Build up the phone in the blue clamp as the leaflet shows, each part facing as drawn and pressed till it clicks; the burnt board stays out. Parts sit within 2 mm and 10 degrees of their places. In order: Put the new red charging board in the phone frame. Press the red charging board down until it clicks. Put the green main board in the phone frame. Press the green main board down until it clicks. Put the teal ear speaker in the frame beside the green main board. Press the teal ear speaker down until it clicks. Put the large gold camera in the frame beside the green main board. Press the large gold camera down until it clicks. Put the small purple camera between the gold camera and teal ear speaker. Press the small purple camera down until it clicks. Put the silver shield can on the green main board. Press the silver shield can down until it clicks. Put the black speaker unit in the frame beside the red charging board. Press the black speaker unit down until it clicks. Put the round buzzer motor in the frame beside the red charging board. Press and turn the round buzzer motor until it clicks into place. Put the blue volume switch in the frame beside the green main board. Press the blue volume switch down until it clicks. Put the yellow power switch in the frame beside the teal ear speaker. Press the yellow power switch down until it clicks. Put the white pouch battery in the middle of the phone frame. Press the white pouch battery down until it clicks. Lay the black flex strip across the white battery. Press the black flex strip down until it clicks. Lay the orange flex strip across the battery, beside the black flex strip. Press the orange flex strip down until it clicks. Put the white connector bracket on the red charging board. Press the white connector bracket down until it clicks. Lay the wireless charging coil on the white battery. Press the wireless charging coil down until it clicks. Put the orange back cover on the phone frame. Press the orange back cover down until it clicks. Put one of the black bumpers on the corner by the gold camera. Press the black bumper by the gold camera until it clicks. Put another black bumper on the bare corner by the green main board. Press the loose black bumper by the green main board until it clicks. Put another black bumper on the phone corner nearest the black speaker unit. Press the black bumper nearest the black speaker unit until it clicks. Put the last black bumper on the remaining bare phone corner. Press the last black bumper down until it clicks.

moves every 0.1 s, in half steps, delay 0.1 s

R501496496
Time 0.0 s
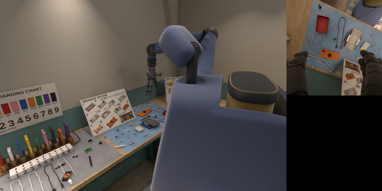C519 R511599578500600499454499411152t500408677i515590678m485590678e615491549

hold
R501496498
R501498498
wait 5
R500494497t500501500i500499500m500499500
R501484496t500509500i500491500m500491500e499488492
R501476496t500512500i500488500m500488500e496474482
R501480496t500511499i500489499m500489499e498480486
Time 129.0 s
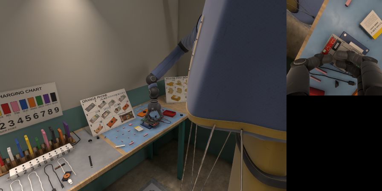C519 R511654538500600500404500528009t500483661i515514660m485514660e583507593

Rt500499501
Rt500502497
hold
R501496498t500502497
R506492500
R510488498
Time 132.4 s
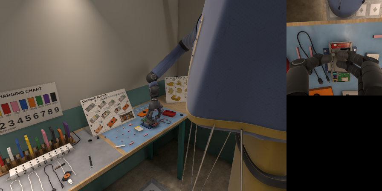C519 R512652539500600500430500428012t500482659i515516660m485516660e585505594

R497498500500430500500
R496498499502440501500
R498498499502454501500
R500498497500472500500
R501498498500488500500
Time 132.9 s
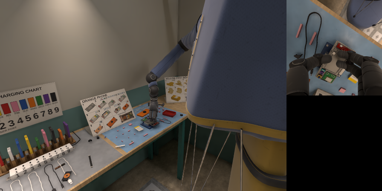C519 R511652539500600500471500404012t500482659i515516660m485516660e583504594

hold
hold
R500496497
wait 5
R501500498501500496500t500502499i500498499m500499499
R500506497504500490500t500504499i500497499m500497499
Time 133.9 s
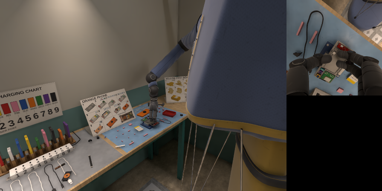C519 R511652539501600500472500404011t500483659i515516660m485516660e582505594

R497508497506500487500t500501500i500499500m500499500
R497508497505500488500t500502499i500498499m500498499
R500508500504500493500t500499501i500500501m500500501
R503508500
R503508497
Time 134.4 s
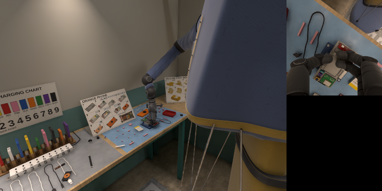C519 R511655539508600503473505404008t500484659i515514660m485515660e574508593

R501506496
hold
hold
R501498498i500501500
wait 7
Rm500501501
hold
hold
R500498497
hold
R498498499
hold
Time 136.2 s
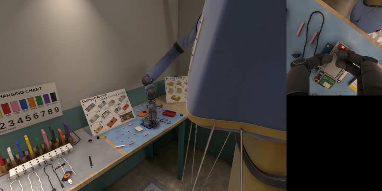C519 R511656539508600503473505404008t500484659i515514660m485514660e574508593

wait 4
Ri500499500
hold
hold
Rt500505500i500495500m500495500
hold
Rt500505500i500495500m500495500
Rt500504500i500496500m500496500
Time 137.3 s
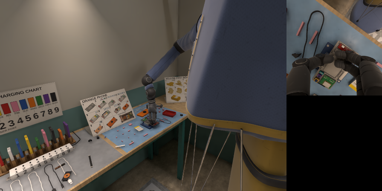C519 R511656539508600503473505404000t500488659i515510660m485510660e574508593

Rt500501499i500499499m500500499
Rt500502498i500497498m500498499
Rm500499499
Ri500497499
hold
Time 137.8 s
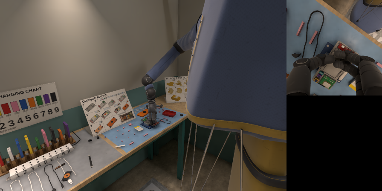C519 R511656539508600503473505404000t500491658i515509660m485507659e573508593

hold
R503490497t500501500m500499500
R503482497
R501478498
R501480498500502500500
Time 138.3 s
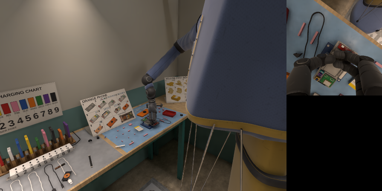C519 R511653539508600503473505404000t500491658i515507659m485507659e575507593

R503486497500510500500t500501500i500498500m500499500
R504492495502522501500
R505496497503536503500t500501499
R507498498502548504500t500502499i500498499m500499500
R510498498502556504500
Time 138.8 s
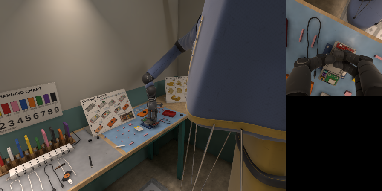C519 R512652539507600502450506414000t500492658i515506660m485507659e577507593

R511496496502562507500t500501500i500500499
R511496496502564507500e528492501
R511496496500564506500e526490501
R507498495499560507500i500499500
R508498497499552507500
